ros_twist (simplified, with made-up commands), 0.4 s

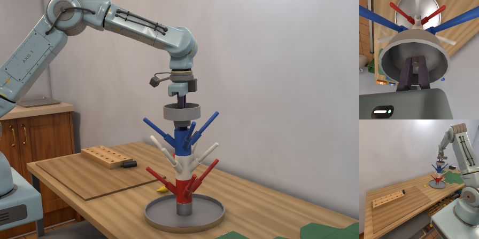R 565 -264 325, 0 0 -100, 78 63 1, 13. Base. Camera -105 -1153 521, 58 79 -20, 80 -60 -3

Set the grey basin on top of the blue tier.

twist: {linear: {x: 0.002, y: 0.002, z: -0.054}, angular: {x: 0.00, y: 0.00, z: 0.00}}
gripper: {position: 0.008}
cmd_vel: {linear: {x: 0.000, y: 0.000}, angular: {z: 0.000}}
